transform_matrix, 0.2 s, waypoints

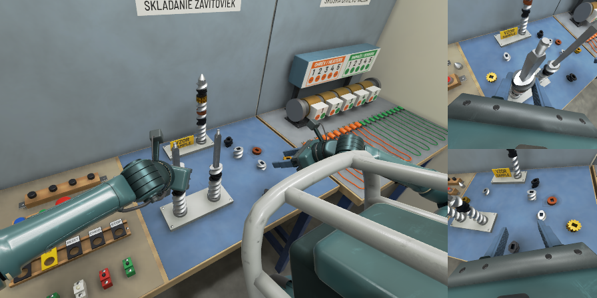R 450 -292 145, 71 29 -64, 38 -93 0, 62. L 490 44 191, 58 -48 -66, -63 -77 0, 39. Base. Camera 61 175 651, 65 -41 -64, -48 -87 7
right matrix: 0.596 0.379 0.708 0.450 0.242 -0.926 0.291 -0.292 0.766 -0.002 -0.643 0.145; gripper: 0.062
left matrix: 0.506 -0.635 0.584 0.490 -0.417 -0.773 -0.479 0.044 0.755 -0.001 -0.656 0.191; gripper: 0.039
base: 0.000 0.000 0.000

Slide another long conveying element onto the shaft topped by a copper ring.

right matrix: 0.596 0.379 0.708 0.449 0.242 -0.926 0.291 -0.292 0.766 -0.001 -0.643 0.145
left matrix: 0.507 -0.634 0.584 0.490 -0.417 -0.773 -0.477 0.044 0.754 -0.002 -0.657 0.185; gripper: 0.029
